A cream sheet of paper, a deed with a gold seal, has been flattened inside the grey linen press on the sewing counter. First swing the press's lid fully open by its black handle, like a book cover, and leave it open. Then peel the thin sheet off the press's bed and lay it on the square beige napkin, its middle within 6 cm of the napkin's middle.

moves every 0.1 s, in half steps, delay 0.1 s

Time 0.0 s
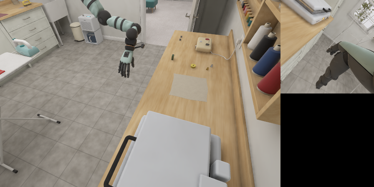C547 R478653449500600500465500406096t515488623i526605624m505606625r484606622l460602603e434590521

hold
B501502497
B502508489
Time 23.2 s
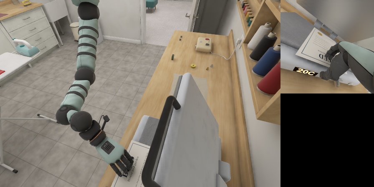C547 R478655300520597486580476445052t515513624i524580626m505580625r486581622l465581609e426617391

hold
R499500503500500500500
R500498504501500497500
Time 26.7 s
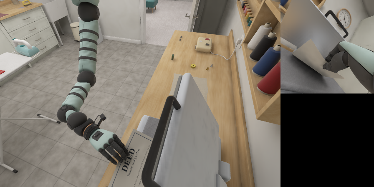C547 R483632298565561455549421464000t515539625i521550626m505548626r489547622l472548610e421630401

hold
hold
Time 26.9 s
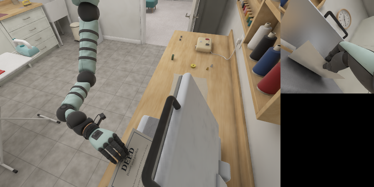C547 R483631298565561455549420464000t515539625i521550626m505548626r489547622l472548610e422630401

hold
hold
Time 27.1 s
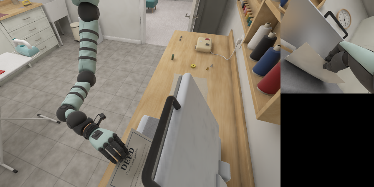C547 R483631298565561455549420464000t515539625i521550626m505548626r489547622l472548610e422630401

hold
hold
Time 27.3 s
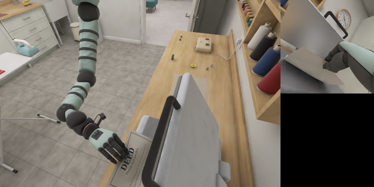C547 R483631298565561455549420464000t515539625i521550626m505548626r489547622l472548610e422630401

hold
hold
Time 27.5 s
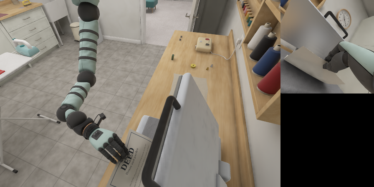C547 R483631298565561455549420464000t515539625i521550626m505548626r489547622l472548610e422630401

hold
R505486504497500499500
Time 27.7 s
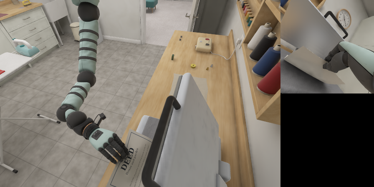C547 R483631298566561455549420464000t515539625i521550626m505548626r489547622l472548610e422630401

R512470509493500500500
R524446516489500502500
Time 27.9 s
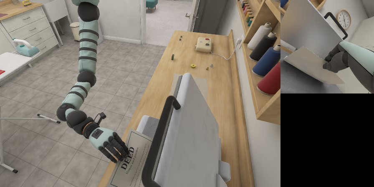C547 R484629299566560454549420466000t515539625i521550626m505548626r489547622l472548610e422630401

R532426522485500502500
R537414527485500502500
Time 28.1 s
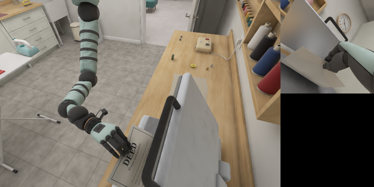C547 R486624300565559452549419468000t515539625i521550626m505548626r489547622l472548610e423631402

R541414533485500502500
R543420544484500500500
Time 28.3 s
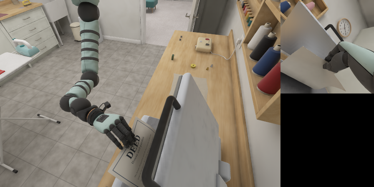C547 R491612304565556448550417474000t515539625i521550626m505548626r489547622l472548610e425632403

R546432556487500498500
R547446570489500497500
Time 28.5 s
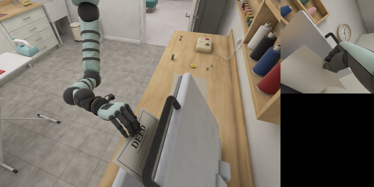C547 R496603309564552444550416479000t515539625i521550626m505548626r489547622l472548610e428633404

R551456579489500497500
R551462584492498498500
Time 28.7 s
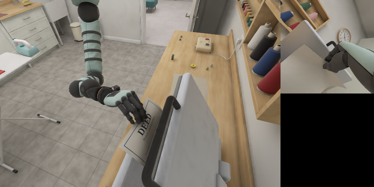C547 R501597318565550442550415482000t515539625i521550626m505548626r489547622l472548610e430636407

R550466586493498497500
R549474588495498496500
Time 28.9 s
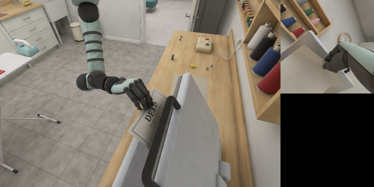C547 R507593327565547441549414485000t515539625i521550626m505548626r489547622l472548610e433639412

R551486591498498497500
R551492591500496496500
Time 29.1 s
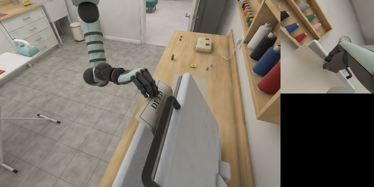C547 R512591337566546441548413487000t515539625i521550626m505548626r489547622l472548610e436642416

R551496591
R551498591502496496500
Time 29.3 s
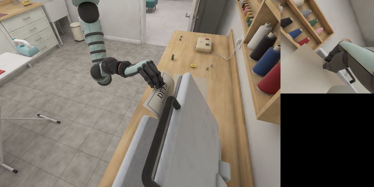C547 R518590348568545442547413487000t515539625i521550626m505548626r489547622l472548610e439645422

R551500591504494495500
R554502589502494496500
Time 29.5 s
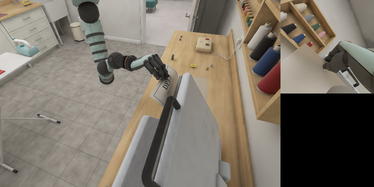C547 R523590358569545443546412487000t515539625i521550626m505548626r489547622l472548610e441648428

R560504583503492498500
R570506577506492499500
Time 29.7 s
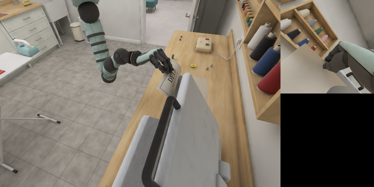C547 R530590368571544446545412487000t515539625i521550626m505548626r489547622l472548610e444650433

R575508569508492498500
R580510566506492499500
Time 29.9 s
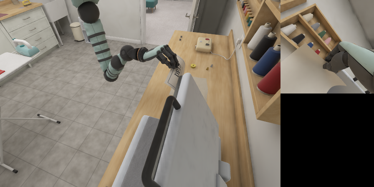C547 R538591377573546449545412486000t515539625i521550626m505548626r489547622l472548610e447652438

R582512562506492499500
R584512561507492500500
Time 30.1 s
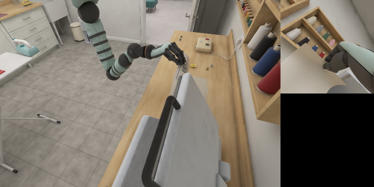C547 R547592384575547453545412485000t515539625i521550626m505548626r489547622l472548610e450652442

R582512562507492500500
R584510561507492500500
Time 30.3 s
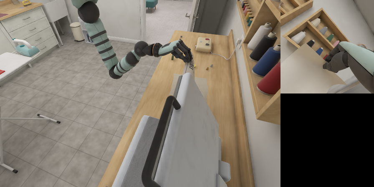C547 R556593392576548456546413484000t515539625i521550626m505548626r489547622l472548610e454652445

R584512561505494501500
R584512561505494501500
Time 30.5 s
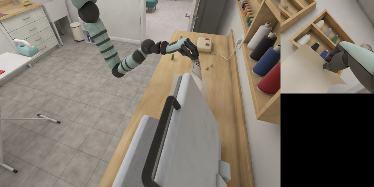C547 R565595399577550460547413483000t515539625i521550626m505548626r489547622l472548610e459651448

R583512564507494503500
R582510562507494503500
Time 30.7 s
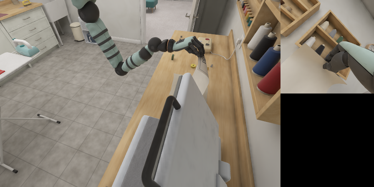C547 R575596406578551463548414482000t515539625i521550626m505548626r489547622l472548610e464650451

R582510562507494503500
R582512562506494506500
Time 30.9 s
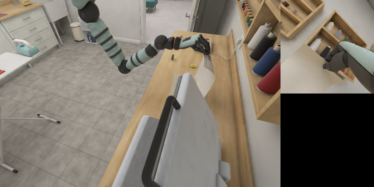C547 R584598413578553466550415481000t515539625i521550626m505548626r489547622l472548610e469648454

R582512562506496506500
R580510559506496506500
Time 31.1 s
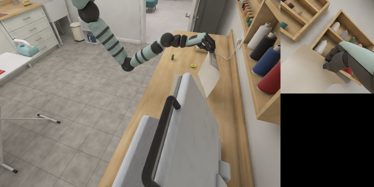C547 R593599421577556469552417480000t515539625i521550626m505548626r489547622l472548610e475645457

R573508554506496506500
R552506539503496505500
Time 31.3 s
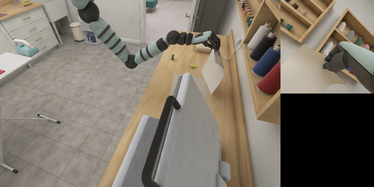C547 R602600427576558472554419479000t515539625i521550626m505548626r489547622l472548610e481642460

R532504525
R515502510
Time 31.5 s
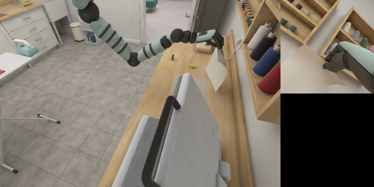C547 R606601431576560473556420479000t515539625i521550626m505548626r489547622l472548610e485639462

R505500504
hold
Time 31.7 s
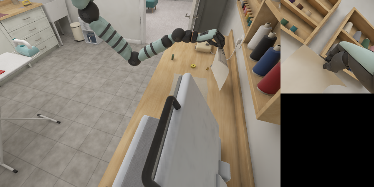C547 R608601432576560473556420479000t515539625i521550626m505548626r489547622l472548610e486638462

hold
hold
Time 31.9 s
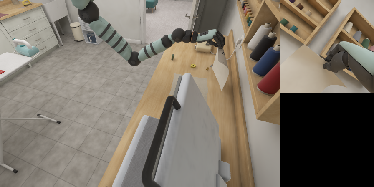C547 R608601432576560473556420479000t515539625i521550626m505548626r489547622l472548610e486638462

hold
hold
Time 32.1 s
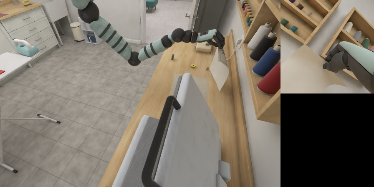C547 R608601432576560473556420479000t515539625i521550626m505548626r489547622l472548610e486638462

hold
hold
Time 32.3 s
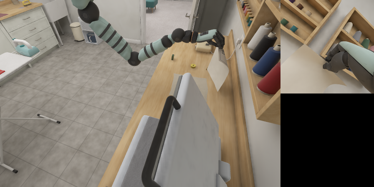C547 R608601432576560473556420479000t515539625i521550626m505548626r489547622l472548610e486638462

hold
R491508501501500502500
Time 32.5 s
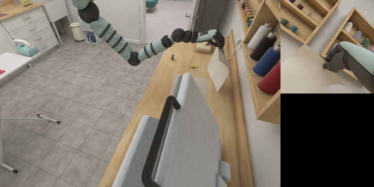C547 R608601432576560473556420479000t515539625i521550626m505548626r489547622l472548610e486638462

R480518503
R464534506502500503500
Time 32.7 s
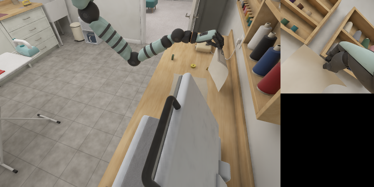C547 R607603432575560473557420478000t515539625i521550626m505548626r489547622l472548610e485639462

R450548507502500503500
R443556506502500503500
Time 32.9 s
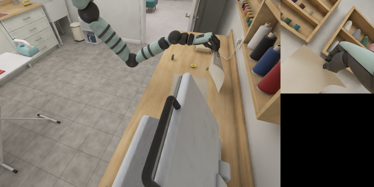C547 R602607433574562474557421478000t515539625i521550626m505548626r489547622l472548610e482641463

R440558506501500506500
R440560509501500506500
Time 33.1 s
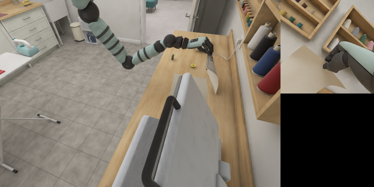C547 R596613434573563474559422477000t515539625i521550626m505548626r489547622l472548610e475646464

R440564509503500505500
R441568508503500505500
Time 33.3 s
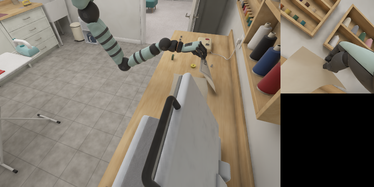C547 R589620435572565475560424477000t515539625i521550626m505548626r489547622l472548610e467650465

R443568506
R446570507500500504500
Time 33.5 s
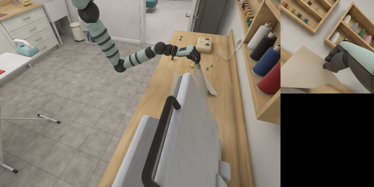C547 R582628435571566475562425476000t515539625i521550626m505548626r489547622l472548610e459653465

R446572507
R446572507502500503500
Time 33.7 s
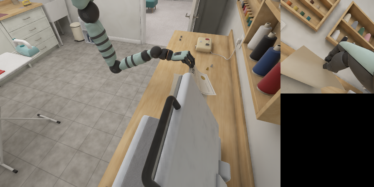C547 R576636436570567475563426476000t515539625i521550626m505548626r489547622l472548610e451656466

R445572505503500505500
R446572507
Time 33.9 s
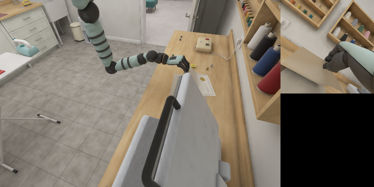C547 R569644437569568476564427476000t515539625i521550626m505548626r489547622l472548610e442658468

R448570506502500503500
R450566507
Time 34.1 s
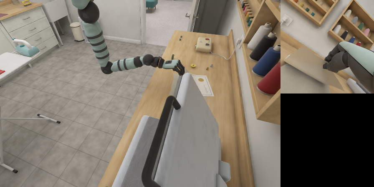C547 R563652437568569476565428475000t515539625i521550626m505549626r489547622l472548610e434659469

R458558504
R465550505
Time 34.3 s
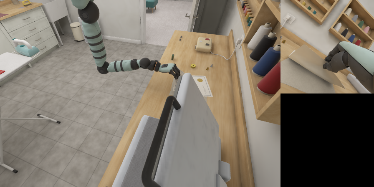C547 R558659438567570477565429475000t515539625i521550626m505549626r489547622l472548610e427659470

R472542503501500502500
R480528503
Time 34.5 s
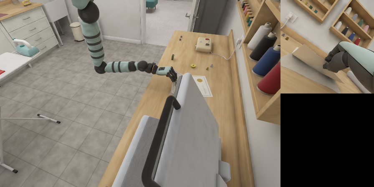C547 R554665438567570477565429475000t515540625i521550626m505549626r489547622l472548610e422659470

R489518502
hold
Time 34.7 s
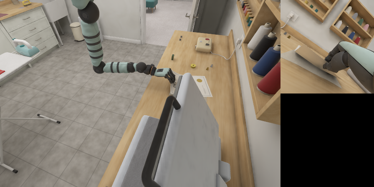C547 R552667439567571477566429474000t515540625i521550626m505549626r489547622l472548610e419659471

R500502500
hold
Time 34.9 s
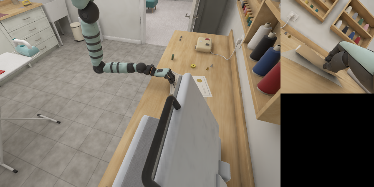C547 R552668439567571477566429474000t515540625i521550626m505549626r489547622l472548610e418659471

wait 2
Rt501512496i499492497m500497498r500501500l500502500
Rt501503498i500502500m500505499r499508500l499506501
Rt500492499i501512500m500514499r499515500l497513500
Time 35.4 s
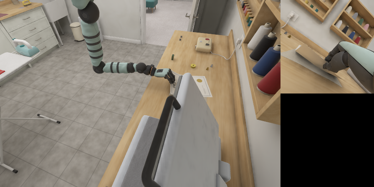C547 R552668439567571477566429474000t515540625i521551626m505549626r489548622l472549610e418659471

Rt500488500i501515500m500513500r498517500l497516500
Rt500487500i501514499m500513500r499511500
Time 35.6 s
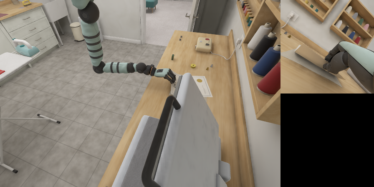C547 R552668439567571477566429474005t515537624i521557626m505557625r488558622l470557610e418659471

Rt500493500i501507500r499506500l498507499
hold
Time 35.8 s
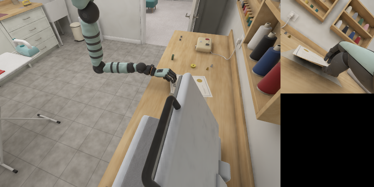C547 R552668439567571477566429474022t515528624i522566625m505564625r488565622l468565610e418659471

Rm500501500l500502500
R497498502t500497500i500502500m500502500r500503500l499504500
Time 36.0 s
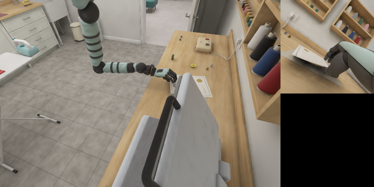C547 R552668439567571477566429474025t515527624i522567626m505567625r487567622l468567609e418659471

R490494503t500494500i501505500m500506500r499506500l499506500
R481486507t500493500i501507500m500507500r499507500l498507500
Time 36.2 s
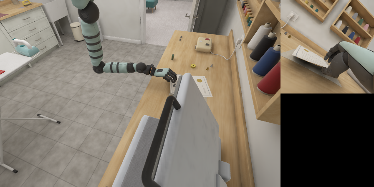C547 R552668439567571477566429474027t515526624i522568625m505568625r487568622l467569609e418659471

R470478511
R463468513
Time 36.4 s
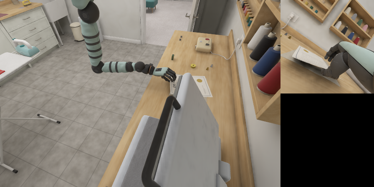C547 R549666440567571477566429474036t515521624i523573626m505573625r487573622l466574609e416659471

R465458512m500501500r500501500
R471444510
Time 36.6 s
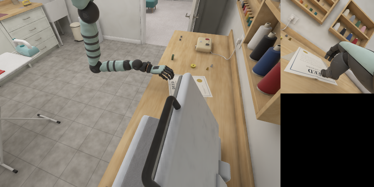C547 R545662441567571477566429474039t515520624i523574626m505574625r487574622l466575609e412658472

R476430507
R483422506
